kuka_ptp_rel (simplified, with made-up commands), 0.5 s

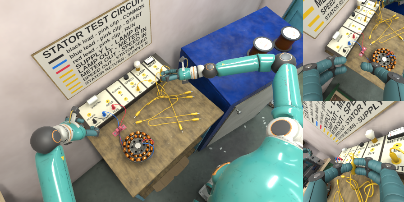R joints 73 86 -58 111 -11 -2 -132, 630 -188 102, 72 66 -21, 40 -65 -65, 3, tips 0 -11 129, 12 9 131, -12 10 131. L joints 115 71 -60 73 -69 84 -125, 637 214 216, 23 -46 -86, -92 -39 -4, 29, tips 0 24 130, 12 -23 131, -12 -22 131. Torso joints 386. Base. Camera 253 241 942, 34 -32 -88, -73 -68 -3

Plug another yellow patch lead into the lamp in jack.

R: PTP_REL {A1 2.01, A2 -13.04, A3 -1.60, A4 0.52, A5 -5.40, A6 -31.67, A7 -22.67}
R: GRIP(0.0)
R: SET_thumb({thumb_x 0.0, thumb_y 1.1, thumb_z 0.0})
R: SET_middle({middle_x 0.0, middle_y -1.2, middle_z -1.1})
L: GRIP(29.4)
